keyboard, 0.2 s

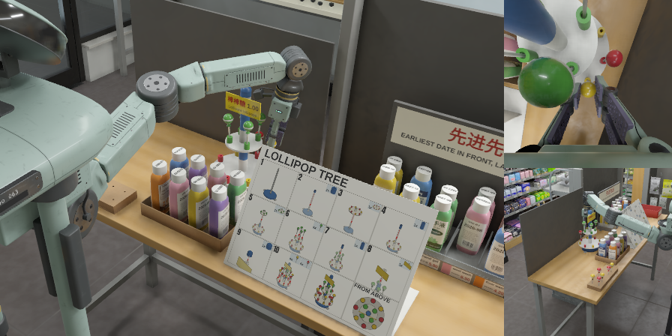R 91 809 1360, -17 98 6, 30 0 95, 23. Base. Camera 946, 2 55 83, 100 -4 0

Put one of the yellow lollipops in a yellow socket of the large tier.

> f4 x6
